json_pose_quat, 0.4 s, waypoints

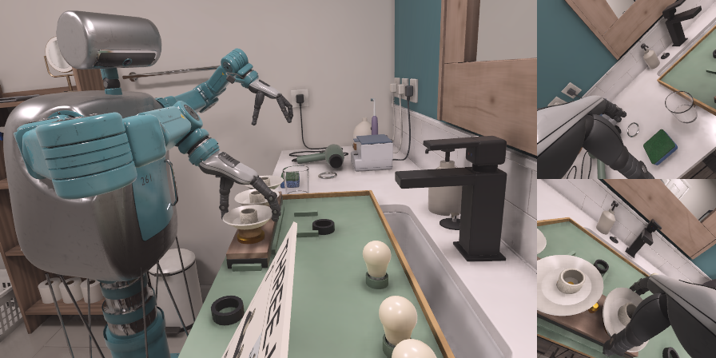R 413 -166 100, 0 5 -100, 98 -20 -1, 96, tips 14 3 126, 21 117 118, 4 117 120. L 428 333 227, 0 0 -100, -100 0 0, 96, tips 15 12 123, 21 -106 124, 4 -106 125. Base. Camera 567 -836 368, -14 95 -28, 99 11 -9
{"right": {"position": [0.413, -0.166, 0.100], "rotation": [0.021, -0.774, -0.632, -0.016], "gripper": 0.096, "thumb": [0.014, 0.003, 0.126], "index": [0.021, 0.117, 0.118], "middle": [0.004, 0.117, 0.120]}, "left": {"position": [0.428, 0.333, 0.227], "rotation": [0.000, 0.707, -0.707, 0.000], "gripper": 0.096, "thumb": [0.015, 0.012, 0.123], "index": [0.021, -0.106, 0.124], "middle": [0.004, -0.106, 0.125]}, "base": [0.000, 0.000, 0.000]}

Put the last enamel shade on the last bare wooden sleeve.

{"right": {"rotation": [0.021, -0.772, -0.636, -0.016], "thumb": [0.014, 0.000, 0.126], "index": [0.021, 0.120, 0.116], "middle": [0.004, 0.120, 0.118]}}
